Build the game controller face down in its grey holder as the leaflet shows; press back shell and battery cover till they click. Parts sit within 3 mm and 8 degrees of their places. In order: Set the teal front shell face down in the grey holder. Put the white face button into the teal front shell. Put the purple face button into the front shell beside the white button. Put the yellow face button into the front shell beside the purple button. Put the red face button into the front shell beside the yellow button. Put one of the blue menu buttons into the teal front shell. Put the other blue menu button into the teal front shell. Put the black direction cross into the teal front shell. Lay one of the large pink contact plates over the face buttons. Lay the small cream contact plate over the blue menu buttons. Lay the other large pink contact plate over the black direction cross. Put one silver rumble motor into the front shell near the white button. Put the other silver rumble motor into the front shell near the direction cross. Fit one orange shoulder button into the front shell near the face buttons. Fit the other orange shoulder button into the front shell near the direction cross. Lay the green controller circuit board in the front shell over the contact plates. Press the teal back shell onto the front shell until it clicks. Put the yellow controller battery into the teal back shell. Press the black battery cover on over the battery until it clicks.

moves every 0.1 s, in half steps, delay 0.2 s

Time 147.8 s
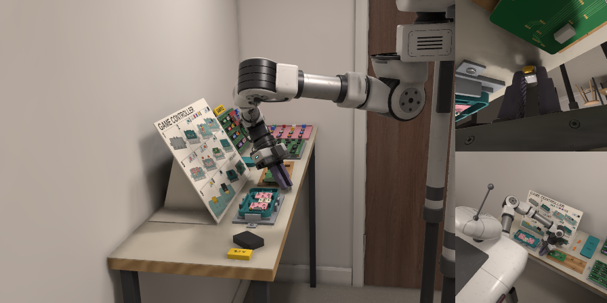C514 R537617586539582459573500569015e515529529

hold
hold
R499500498500500500515
hold
hold
hold
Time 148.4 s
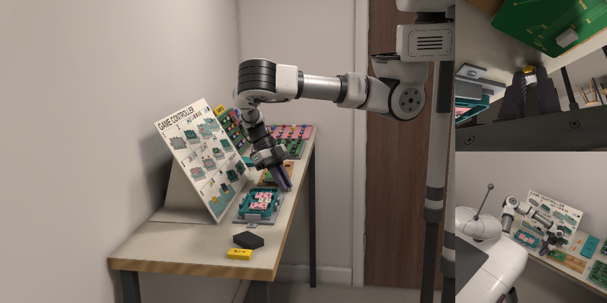C514 R537618586539582459573500569015e515530529

hold
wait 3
R500480500
R502462499501500502500
R502456499507500508500
R503462497516500516500
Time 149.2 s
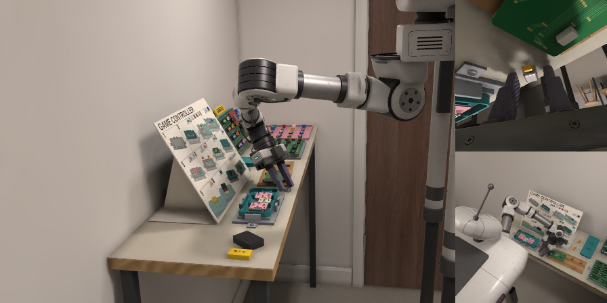C514 R537617586539582459573500569030e516529529

R505470496528500526500e528464429
R506480494537500534500e534490408
R504490494538500537500e537498405
R502496495538500536500e543490415
R503502497531500529500
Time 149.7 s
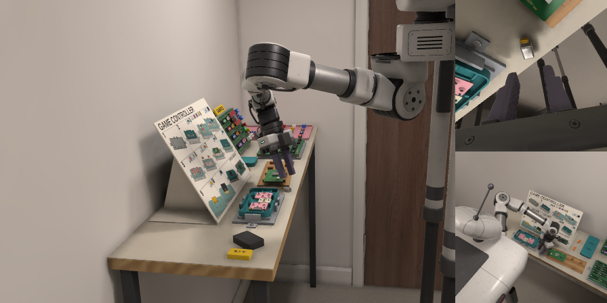C514 R538607585522594476573500569030e521521515

R504506499522500522500
R502504499512500511500
R500502500
hold
hold
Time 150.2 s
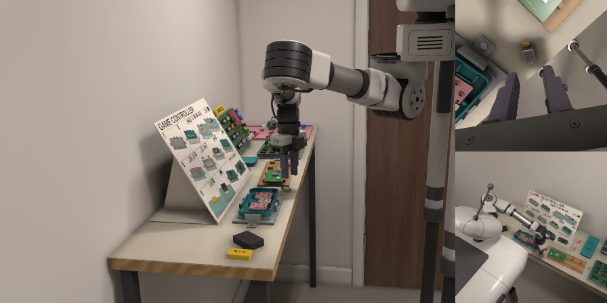C514 R539607585499600500573500569030e529519500

R494516506
R488532513500502500500
R489536510
R497530503
R500522500
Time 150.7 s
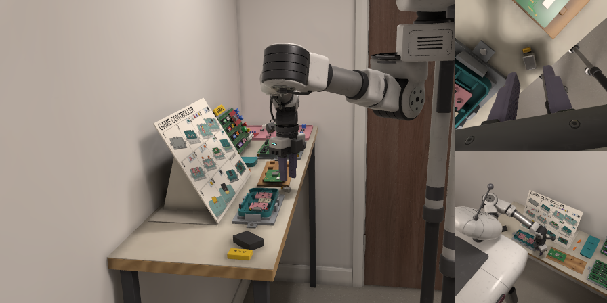C514 R537611586500600500573500568030e528521501

R500518500
R498514501
R500510500
R500506500
R500502500
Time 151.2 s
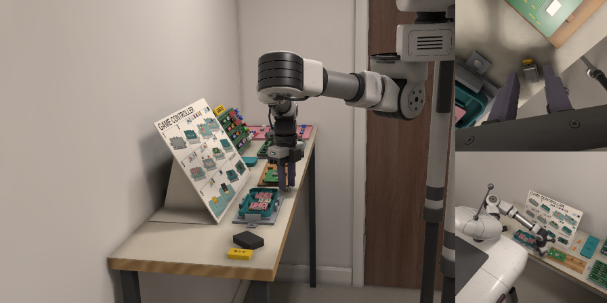C514 R537617586500600500573500568030e526525503

hold
R500500500500500500481
hold
hold
hold
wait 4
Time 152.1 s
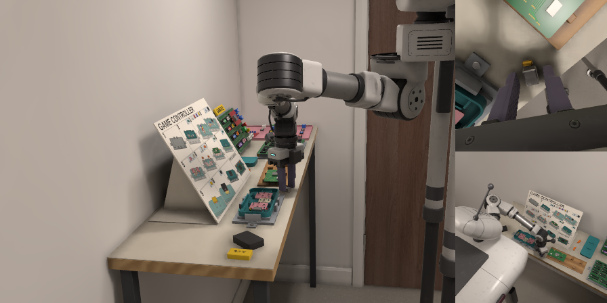C514 R537618586500600500573500568023e525525503

hold
R500500500500500500495
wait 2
R500480500
R499460498500498500500
R492454490500490500500
R480458479500478500500
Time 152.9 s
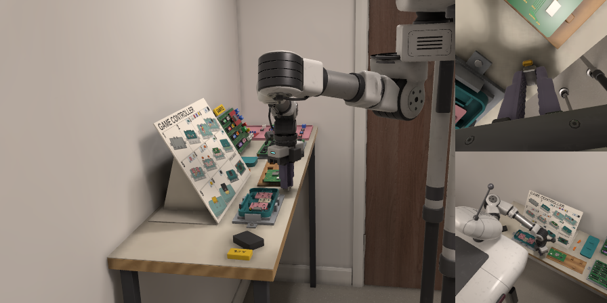C514 R537615586500600500573500568015e526524503

R465468466500464500500
R455478456500452500500
R449490452500448500500
R450500454500448500500e529518454
R459510461500456500500e519540457
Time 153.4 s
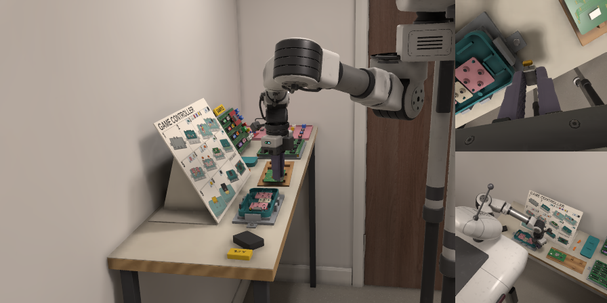C514 R529606578500600500550500587015e533518494

R471514472500468500500e511538471
R484512484500484500500e505516490
R494506496e501502497
hold
hold
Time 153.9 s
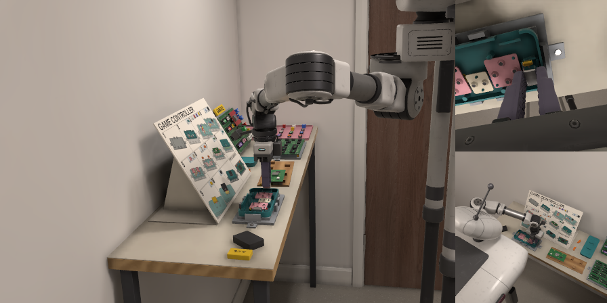C514 R520608571500600501523499597015e538524485

R500502500
hold
R500502500499500504500
R500506500502500518500
R501512502506498530500
R501512502506498523500
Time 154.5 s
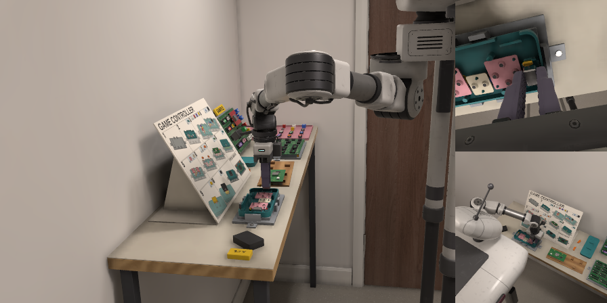C514 R520609571499600501523500597015e538524486

R501510502504500511500
R502508499
R504504499499500498500
R502502499497500486500
R500502500494500477500
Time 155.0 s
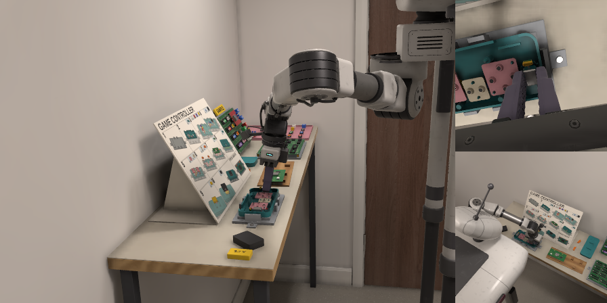C514 R520612571483598504522500597015e540523484

R498502501494500477500
R498502501497500484500
R498500501499500492500
hold
R500500500
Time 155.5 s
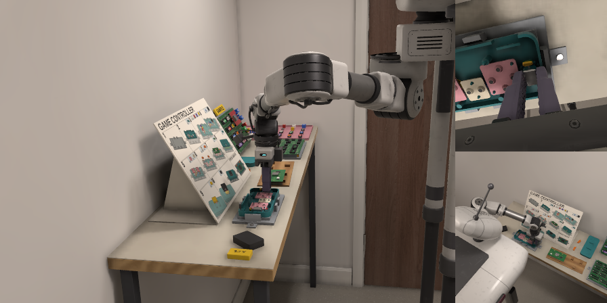C514 R520612571498600501522500598015e537525486

hold
R500500500500500500510
R500500500500500500505
hold
hold
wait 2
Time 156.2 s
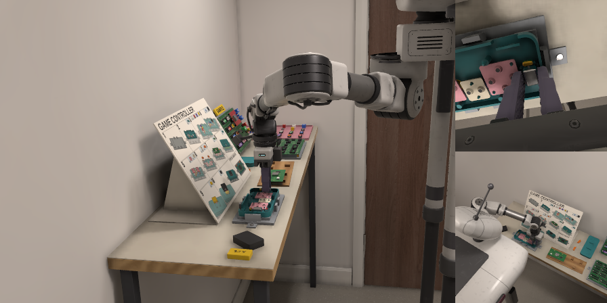C514 R520612571500600501522499597020e537525486

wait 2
R499480504
R499460515501500502508
R496456548499502504500
R494464585500502506500
R491476613503502508500
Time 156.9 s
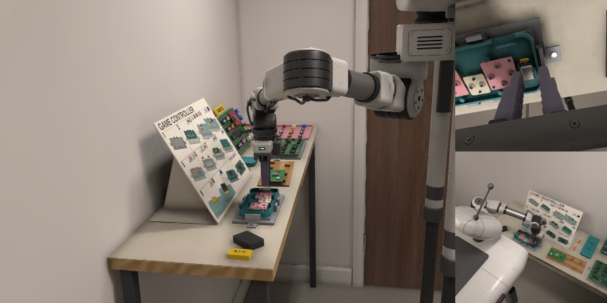C514 R520607573499600501522500598020e537523487

R488484623503502509500
R486492625502502512500
R487496627502502512500
R485502628504502511500
R483506627504502511500
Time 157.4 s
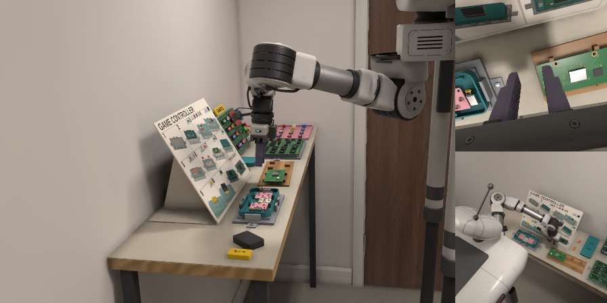C514 R518602604490600502524500597028e523520512

R481512621504502511500
R478516614503502509500
R476524584503502508500
R475526551502500506500
R482518521503500503500
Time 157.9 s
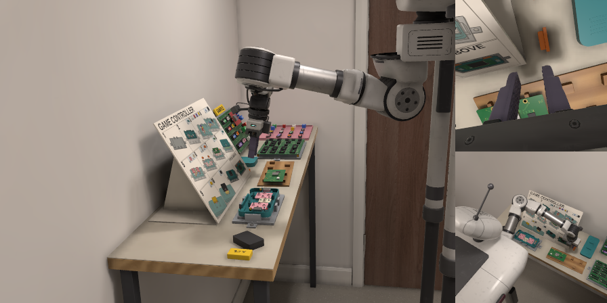C514 R513604636482598504526500597028e515523544

hold
hold
R500500500501500502500
hold
hold
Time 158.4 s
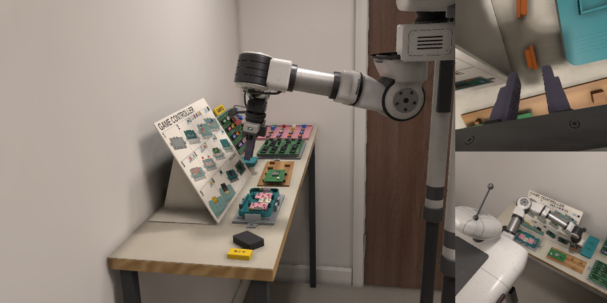C514 R510607640480598506526500597028e515526550

R486518503500502500500
R477534506
R481538507
R493530505
R500524500
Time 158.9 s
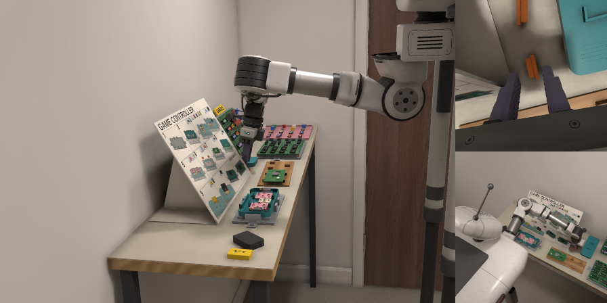C514 R507612641479598506527500596028e514528551

R500518500
R500514500
R500510500
R500506500
hold
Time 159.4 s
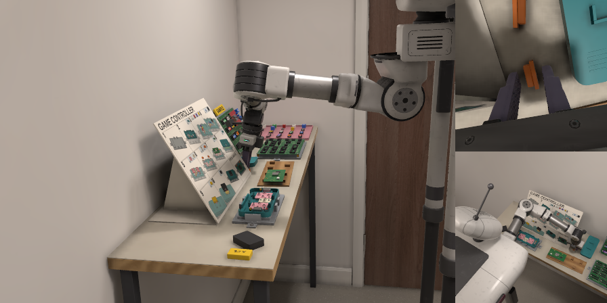C514 R507618642479598506527500596028e514532552

hold
R500500500500500500482
hold
hold
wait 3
R500500500500500500496
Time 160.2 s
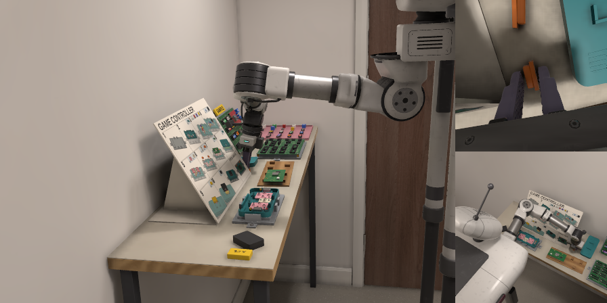C514 R507618642479598506527500596013e514532552

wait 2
R502478499
R509456497500502500500
R545450489500508500500
R580458474500514500500
R581466440498530501500
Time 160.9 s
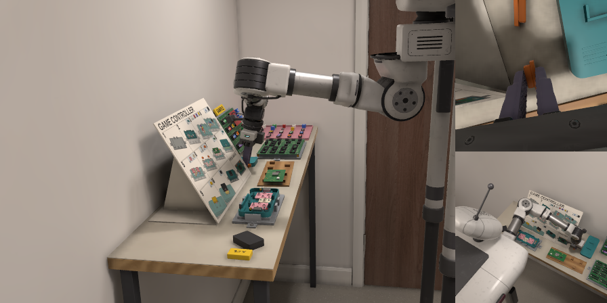C514 R509612641479598507528500596013e514530551

R559472408497544499500
R531478383499554498500
R509484374499556498500
R491490370499556498500
R483494371499556498500
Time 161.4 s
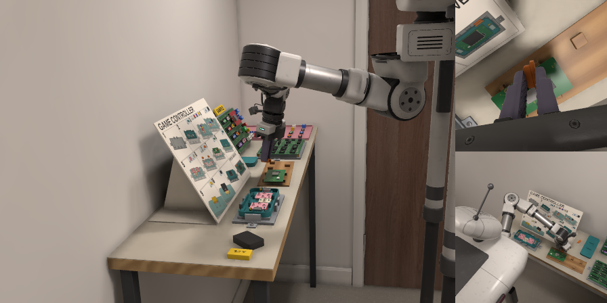C514 R524604620482598513560500580013e517521532

R475498373499556498500
R469500375500554500500
R466500376500554500500
R463502375498554501500
R459506377498554501500
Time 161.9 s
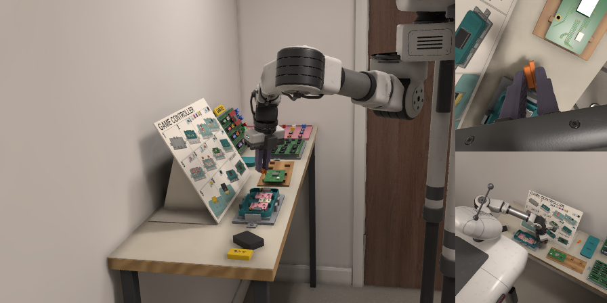C514 R518603586491598520591500541013e534521491

R455508378498552501500e576538431
R454510380500552500500
R456514386500550500500
R463520407498540501500
R472522431498530501500
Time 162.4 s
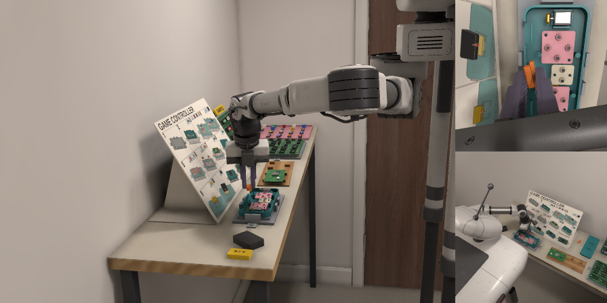C514 R506605553500598522600501495013e556530469

R483516464498516501500
R494508489
hold
hold
R500500500
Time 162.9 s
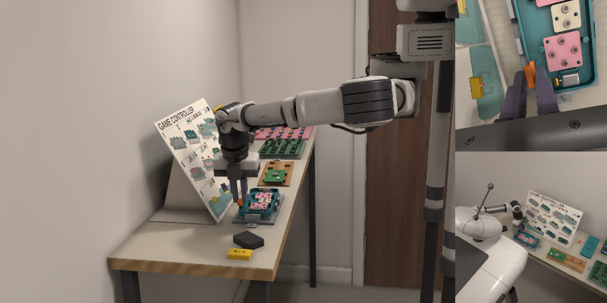C514 R501609541504598521597501477013e561535465

hold
R500500500498500501500
R499504498486502503500
R499510496474502505500
R499510498479500505500
R500508500
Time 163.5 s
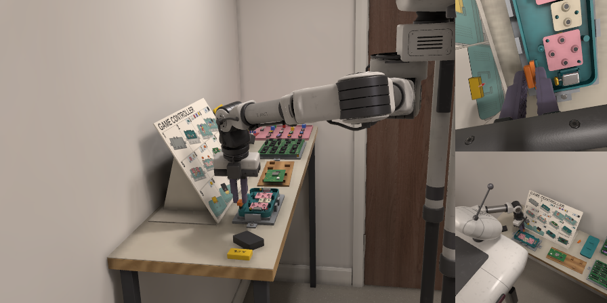C514 R501609541503599514597500477013e560533466

R501506502
R501504504502500499500
R499504504509500497500
R498504501520500495500
R497504499520500495500
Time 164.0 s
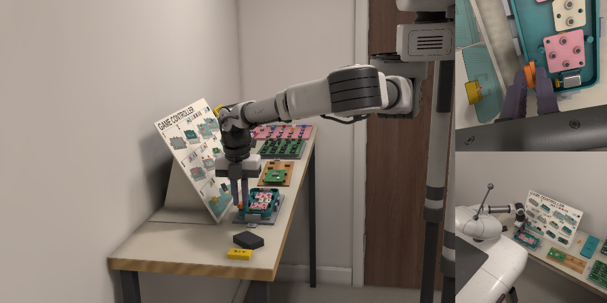C514 R501611541501600508597501477013e556530469

R499506498514500497500
R500508500
R499508498502500499500
R500506500
hold
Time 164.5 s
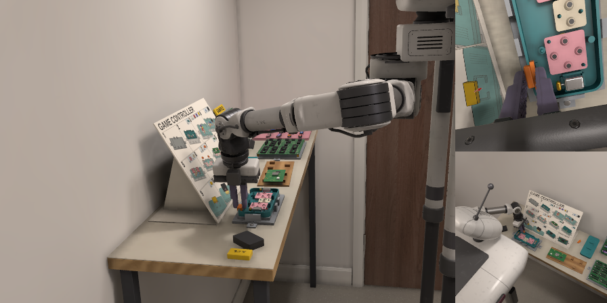C514 R501613541504598520597501477013e560536466

R500500500
hold
hold
hold
R500500500500500500510
R500500500500500500505
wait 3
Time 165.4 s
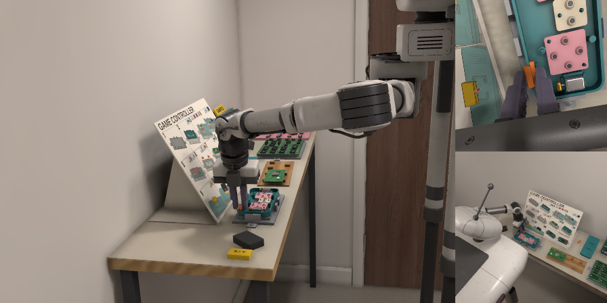C514 R501613541504598520597500477015e560537466

hold
hold
hold
R500480500
R503460508500500500533
R518456538494502502500
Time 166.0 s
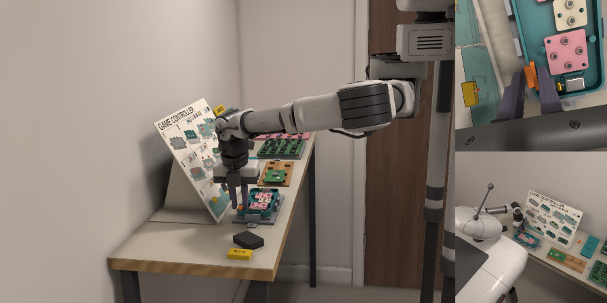C514 R501613541505598520597500477018e560537466

R534464573489506504500
R543476599484508503500
R544484608482508504500
R543490610482506504500
R541494613483506506500
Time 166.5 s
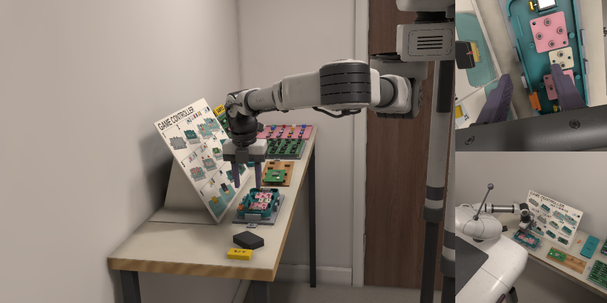C514 R508603557503599511596501473051e553528472

R538496614483508506500
R536498615483508506500
R531498614483508506500
R527500615483508506500
R522500619481508507500
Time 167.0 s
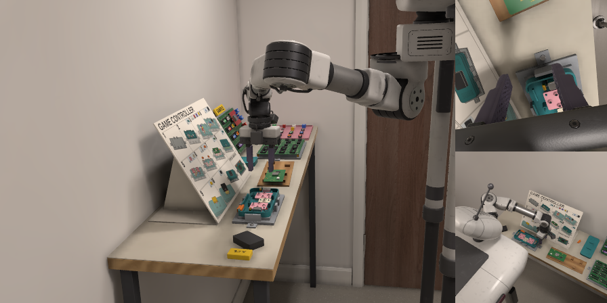C514 R519602588497600495594501466051e529519500

R517502621482508508500
R506504621482510508500
R497504620482510508500
R480506619482510508500
R461510613482510510500
